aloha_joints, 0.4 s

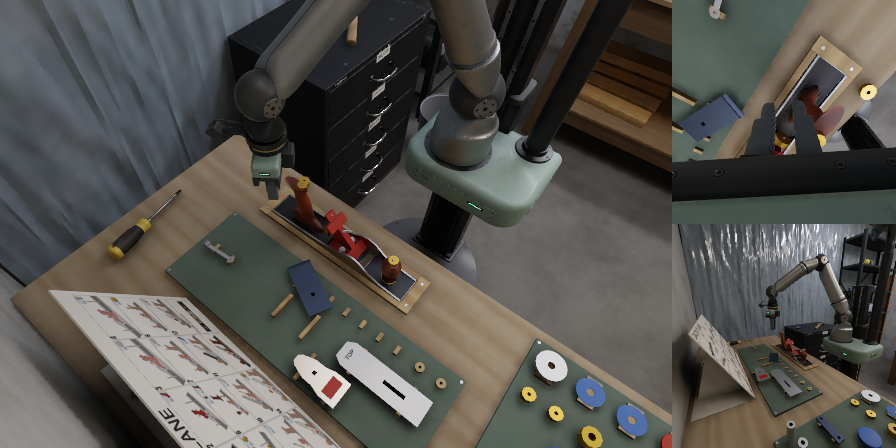R joints 43 22 24 105 -11 55 38, 484 -187 973, 0 0 -100, -79 -62 0, 16. Torso joints 482. Base. Camera 846 237 1639, -46 -34 -82, -62 78 3
[0.748, 0.383, 0.427, 1.837, -0.185, 0.965, 0.666, 0.15, 0.482, 0.000, 0.000, 0.000]

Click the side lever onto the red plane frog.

[0.597, 0.609, 0.300, 1.545, -0.200, 1.016, 1.034, 0.15, 0.482, 0.000, 0.000, 0.000]
